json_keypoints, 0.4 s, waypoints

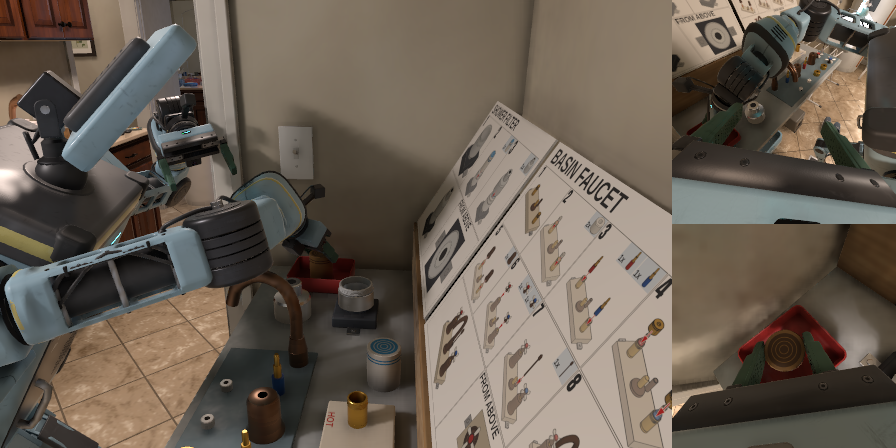R 542 224 67, 47 48 -74, 72 -70 0, 51. L 310 201 260, 34 -80 -50, -94 -31 -14, 110. Camera 469 -788 503, 10 94 -34, 99 -11 -2
{"right": {"points": [485.4, 166.6, 155.9, 516.5, 248.9, 66.9, 567.4, 199.4, 67.2]}, "left": {"points": [268.7, 296.7, 320.0, 248.9, 180.6, 251.1, 370.9, 221.5, 269.7]}}

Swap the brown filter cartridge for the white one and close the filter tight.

{"right": {"points": [485.5, 167.0, 153.5, 509.4, 256.6, 64.5, 575.3, 192.5, 65.2]}, "left": {"points": [268.8, 296.6, 320.0, 248.9, 180.5, 251.1, 370.9, 221.4, 269.6]}}
